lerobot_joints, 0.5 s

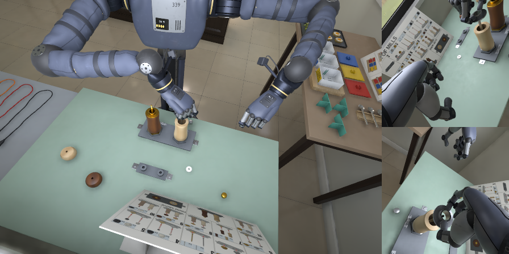R joints 73 24 -78 112 65 -66 22, 441 60 180, -1 0 -100, 42 91 -1, 12, tips 17 28 107, 18 65 107, 6 45 63, -10 42 56, -22 42 51. L joints 116 78 -124 114 105 -45 -22, 472 298 192, 0 0 -100, -64 76 0, 25, tips 16 -19 107, 16 -75 107, 6 -43 74, -10 -41 66, -21 -39 60. Torso joints 770. Base. Camera 847 41 711, -55 8 -83, 1 100 9
{"right_j1.pos": 72.7, "right_j2.pos": 24.3, "right_j3.pos": -77.6, "right_j4.pos": 112.2, "right_j5.pos": 64.6, "right_j6.pos": -65.9, "right_j7.pos": 21.8, "right_grip.pos": 13, "right_thumb_x.pos": 16.7, "right_thumb_y.pos": 27.6, "right_thumb_z.pos": 106.6, "right_index_x.pos": 18.4, "right_index_y.pos": 65.1, "right_index_z.pos": 107.4, "right_middle_x.pos": 6.2, "right_middle_y.pos": 44.6, "right_middle_z.pos": 62.7, "right_ring_x.pos": -10.0, "right_ring_y.pos": 42.4, "right_ring_z.pos": 56.1, "right_little_x.pos": -21.7, "right_little_y.pos": 41.5, "right_little_z.pos": 51.0, "left_j1.pos": 116.4, "left_j2.pos": 77.8, "left_j3.pos": -124.1, "left_j4.pos": 113.9, "left_j5.pos": 104.9, "left_j6.pos": -44.9, "left_j7.pos": -22.0, "left_grip.pos": 26, "left_thumb_x.pos": 16.1, "left_thumb_y.pos": -19.1, "left_thumb_z.pos": 106.9, "left_index_x.pos": 16.2, "left_index_y.pos": -75.3, "left_index_z.pos": 107.3, "left_middle_x.pos": 6.1, "left_middle_y.pos": -43.5, "left_middle_z.pos": 74.1, "left_ring_x.pos": -9.8, "left_ring_y.pos": -40.7, "left_ring_z.pos": 65.7, "left_little_x.pos": -21.5, "left_little_y.pos": -38.7, "left_little_z.pos": 59.8, "t1.pos": 770.5, "forward.pos": 0.0, "left.pos": 0.0, "turn_left.pos": 0.0}

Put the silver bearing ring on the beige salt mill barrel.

{"right_j1.pos": 71.2, "right_j2.pos": 24.3, "right_j3.pos": -78.4, "right_j4.pos": 111.5, "right_j5.pos": 63.3, "right_j6.pos": -64.8, "right_j7.pos": 21.2, "right_grip.pos": 0, "right_thumb_x.pos": 16.6, "right_thumb_y.pos": 32.5, "right_thumb_z.pos": 104.5, "right_index_x.pos": 19.5, "right_index_y.pos": 57.1, "right_index_z.pos": 103.7, "right_middle_x.pos": 6.2, "right_middle_y.pos": 44.1, "right_middle_z.pos": 63.3, "right_ring_x.pos": -10.5, "right_ring_y.pos": 41.9, "right_ring_z.pos": 56.6, "right_little_x.pos": -21.0, "right_little_y.pos": 40.7, "right_little_z.pos": 51.6, "left_j1.pos": 116.4, "left_j2.pos": 77.8, "left_j3.pos": -124.1, "left_j4.pos": 113.9, "left_j5.pos": 104.9, "left_j6.pos": -44.9, "left_j7.pos": -22.0, "left_grip.pos": 26, "left_thumb_x.pos": 16.1, "left_thumb_y.pos": -19.0, "left_thumb_z.pos": 106.9, "left_index_x.pos": 16.1, "left_index_y.pos": -75.4, "left_index_z.pos": 107.3, "left_middle_x.pos": 6.1, "left_middle_y.pos": -43.4, "left_middle_z.pos": 74.1, "left_ring_x.pos": -9.8, "left_ring_y.pos": -40.0, "left_ring_z.pos": 65.2, "left_little_x.pos": -21.2, "left_little_y.pos": -38.7, "left_little_z.pos": 59.8, "t1.pos": 770.5, "forward.pos": 0.1, "left.pos": 0.0, "turn_left.pos": 0.0}
